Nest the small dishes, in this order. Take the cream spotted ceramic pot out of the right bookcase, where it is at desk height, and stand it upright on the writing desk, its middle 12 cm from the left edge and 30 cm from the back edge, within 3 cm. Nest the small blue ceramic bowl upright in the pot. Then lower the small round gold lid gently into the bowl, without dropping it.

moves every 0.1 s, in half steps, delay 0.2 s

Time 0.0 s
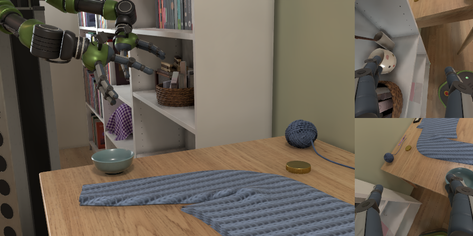C514 R471538517574560472444533424126t500425646i512574647m488574647e362477575 L472538623557567452418540459126t500575645i512426647m488426647e374466671

hold
R505500498499500502500 L505504493
R517504492498502504500 L514508484501496498500
R536508483497504507500 L527518468502494495500
R553514473495506511500 L543530451504490491500
R572518466494508515500 L558540434503486488500
R588522460492508518500 L569546419504484486500
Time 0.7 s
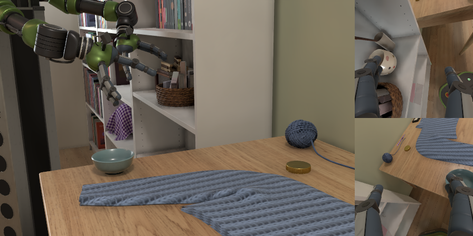C514 R474539516573562470442531424126t500425646i512574647m488574647e364478574 L475540620559567454419542458126t500575645i512426647m488426647e377467673

R599524454489510519500 L573548410505482485500
R604524452488512521500 L574550406505480485500
R606524453488512521500 L575550404503480484500
R606524453488512521500 L573550403503480484500
R600522457489512519500 L570548406503480484500
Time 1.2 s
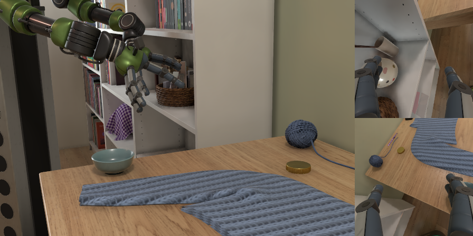C514 R492544507562568461434518427126t500425646i512574647m488574647e377480562 L489549604570562464430551450126t500575645i512426647m488426647e396474681

R590518459489512519500 L563544412503482484500
R574514467491510516500 L552536427501484487500
R556510477494508513500 L538526443500488489500
R537504486 L525516463
hold
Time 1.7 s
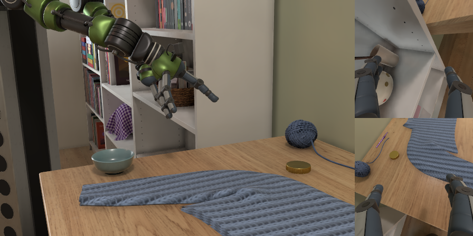C514 R511549498549573452427504432126t500425646i512574647m488574647e398477551 L503559586580555476443559443126t500575645i512426647m488426647e416479669

R505498498499502502500 L503502493
hold
hold
hold
hold
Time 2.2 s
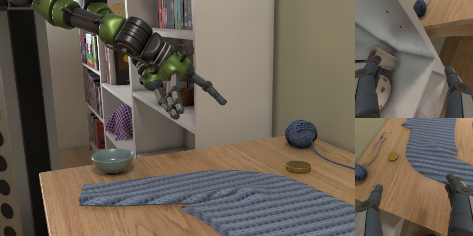C514 R514549497546573450426501433126t500425646i512574647m488574647e404475548 L506560583582553477445560442126t500575645i512426647m488426647e420480664

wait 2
Re497508501 Le499508502
hold
Re495518502 Le496516505
Re494520504 Le495518507
Re492526503 L499498502e495522507
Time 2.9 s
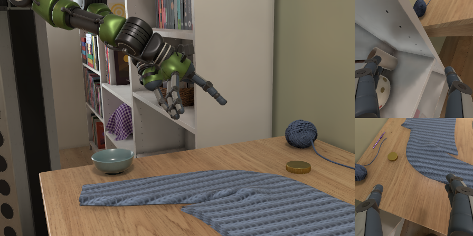C514 R514549497546574450425501433126t500425646i512574647m488574647e404475548 L506560583582553477445560442126t500575645i512426647m488426647e420480665

Re491528505 Le494524508
Re491530505 Le494526508
R499496502e491534505 Le492530508
Re491536505 Le491532509
Re491540505 Le491536509
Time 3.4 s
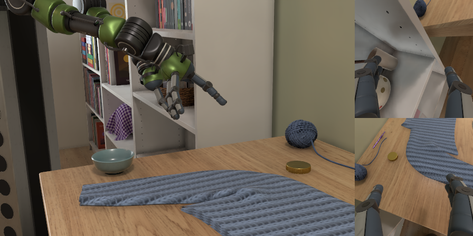C514 R514549497546574450426501433126t500425646i512574647m488574647e402480549 L506560583582553477445560442126t500575645i512426647m488426647e419484666

Re491542505 Le491538509
Re491544505 Le491540509
Re491546505 Le491542509
Re492548503 Le491546509
Re494552504 Le491548509
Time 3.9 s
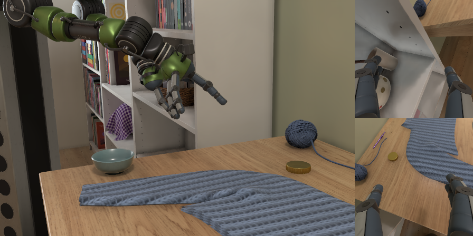C514 R515549497546574450426501433126t500425646i512574647m488574647e400488550 L506560583582553477445560442126t500575645i512426647m488426647e417492668

Re495554502 Le494550508
Re495554502 Le494552508
Re497556503 Le495554507
Re497556501 Le495556507
R497498501e497558501 Le496556505
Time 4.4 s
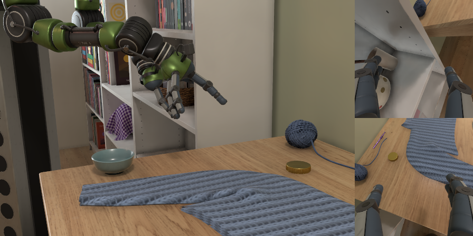C514 R515549497546573450426501433126t500425646i512574647m488574647e399499551 L506560583582553477445560442126t500575645i512426647m488426647e415501670

Re500556500 Le497556503
Re501556498 Le498556504
Re503556499 Le499556502
Re505556498 Le500556500
Re506554496 Le501556498
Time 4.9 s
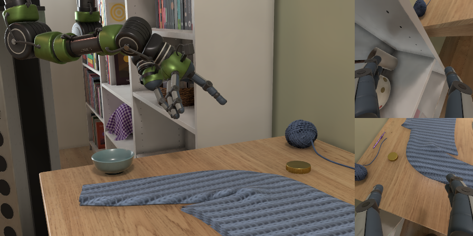C514 R514549497546573450426501433126t500425646i512574647m488574647e398510551 L506560583582553477445560442126t500575645i512426647m488426647e414512672

Re506554496 Le503556499
Re509554495 Le503556497
Re509554495 Le504558495
Re511554494 Le505558493
Re511554494 Le506558492
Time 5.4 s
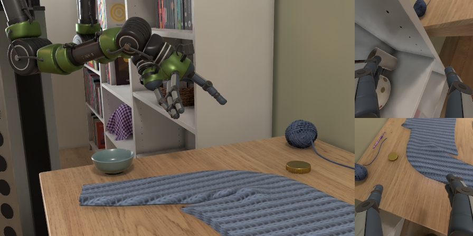C514 R514549497546574450426501433126t500425646i512574647m488574647e399521551 L506560583582553477445560442126t500575645i512426647m488426647e414523672

Re514552493 Le508558492
Re514552493 Le509558491
Re514552493 Le509558489
Re517552492 Le510558487
Re517550490 Le512558488
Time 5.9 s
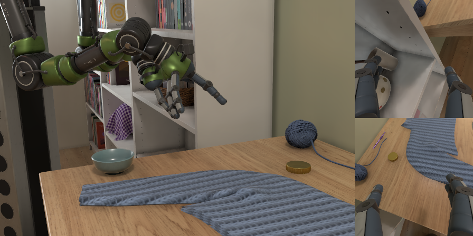C514 R514549497546573450426501433126t500425646i512574647m488574647e401532550 L506560583582553477445560442126t500575645i512426647m488426647e415535671

Re519550491 Le513558486
Re519550491 Le514558484
Re520548489 Le514558482
Re522548490 Le517558481
Re523548488 Le518558479
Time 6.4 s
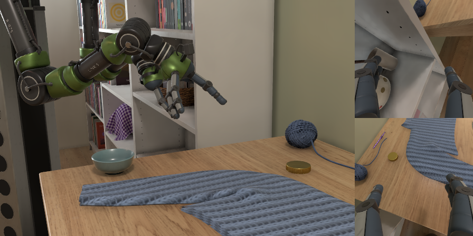C514 R514549497546573450426501433126t500425646i512574647m488574647e404542548 L506560583582553477445560442126t500575645i512426647m488426647e417547669

Re523548488 Le519558478
Re525546489 Le519558476
Re525544487 Le522558475
R497500501e525542489 Le522554475
Re523536488 Le519548476
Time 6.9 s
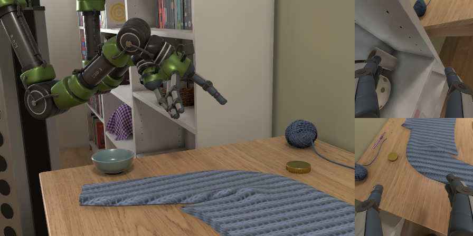C514 R514549497546573450426501433126t500425646i512574647m488574647e409552546 L506560583582553477445560442126t500575645i512426647m488426647e420559665

Re520532489 Le519542478
Re519528491 Le518536479
Re517524492 Le515534480
Re517522492 L499500502e514530482
Re514520493 Le514526484
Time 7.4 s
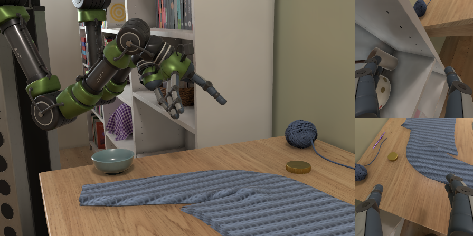C514 R514549497546573450426501433126t500425646i512574647m488574647e413559544 L506560583582553477445560442126t500575645i512426647m488426647e424568660

Re514518493 Le513524486
hold
R499500502e509512495 Le510518487
Re508510497
L497502501
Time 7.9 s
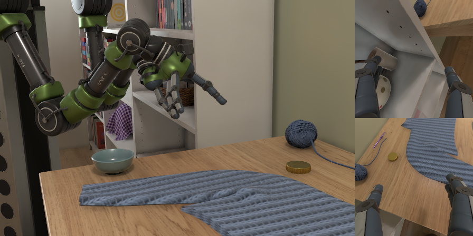C514 R514549497546573450426501433126t500425646i512574647m488574647e416563542 L506560583582553477445560442126t500575645i512426647m488426647e426573658

hold
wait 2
Ri500497500m500497500
Ri500486503m500486503
Ri500475506m500475506
Ri500475505m500475505
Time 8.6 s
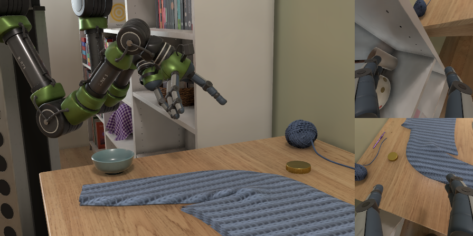C514 R514549497546574450426501433126t500425646i512573647m488573647e417564542 L506560583582553477445560442126t500575645i512426647m488426647e427575657

Ri500475503m500475503
Ri500475500m500475500
Ri500475498m500475498
Ri500480497m500480497
Ri500486496m500486496
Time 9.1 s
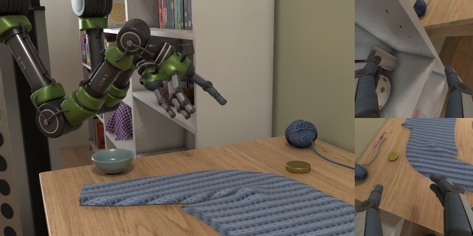C514 R514549497546574450426501433097t500425646i512539652m488539652e417564542 L506560583582553477445560442126t500575645i512426647m488426647e427575657

Ri500490496m500490496
hold
hold
hold
hold
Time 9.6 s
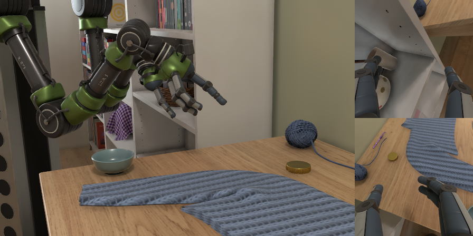C514 R514549497546574450426501433073t500425646i512515647m488515647e417564542 L506560583582553477445560442126t500575645i512426647m488426647e427575657

hold
R497498501
hold
R497498503
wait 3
R513502495
R530506487499500502500
R555512474498502504500
R577518464496502505500
R597524453495504507500
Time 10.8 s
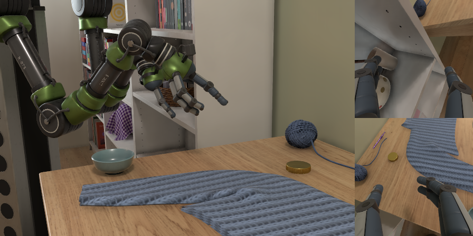C514 R516550496546574450425501433073t500425646i512515647m488515647e418564541 L506560583582553477445560442126t500575645i512426647m488426647e427575657

R610528448494504508500
R616528444496504509500
R619528443497504507500
R613528447495504507500
R604526452495504507500
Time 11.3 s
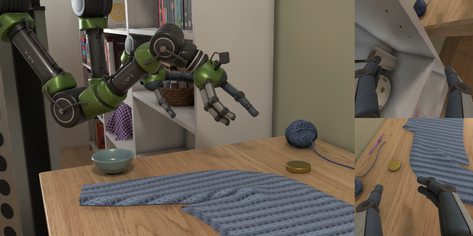C514 R535555487540575447424495435072t500425646i512515647m488515647e431554537 L506560583582553477445560442126t500575645i512426647m488426647e427575657

R585520461
R561514470497502503500
R536508483
R517502492
hold
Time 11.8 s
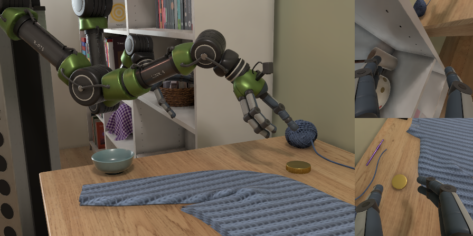C514 R555560477535575444423490438072t500425646i512515647m488515647e445539531 L506560583582553477445560442126t500575645i512426647m488426647e427575657

hold
hold
hold
R506510496
R515526491
R529548484
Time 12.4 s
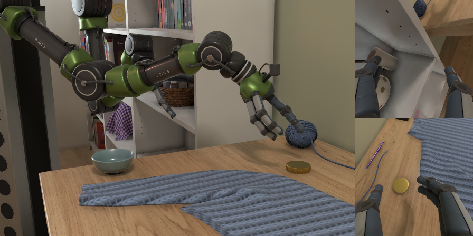C514 R557561476535575444422490438072t500425646i512515647m488515647e447537531 L506560583582553477445560442126t500575645i512426647m488426647e427575657

R535564480
R531568485
R519566491
R508556497
R503542499
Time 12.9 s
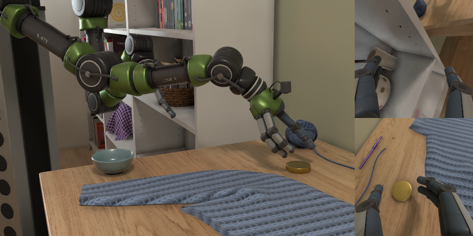C514 R563572473535575444422490438072t500425646i512515647m488515647e450531529 L506560583582553477445560442126t500575645i512426647m488426647e427575657

R498528499
R497512501
hold
hold
hold
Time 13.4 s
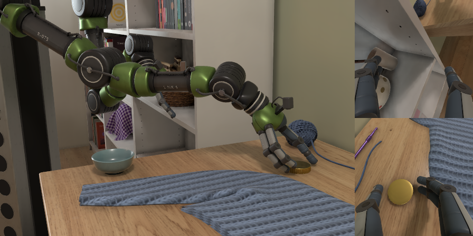C514 R564579473535575444422490438072t500425646i512515647m488515647e452528528 L506560583582553477445560442126t500575645i512426647m488426647e427575657

hold
Rt500498498m500493499
Rt500503501m500490497
R497498501t500509503m500490497
Rt500511504m500493497
Rt500509502m500496498
Rt500506501
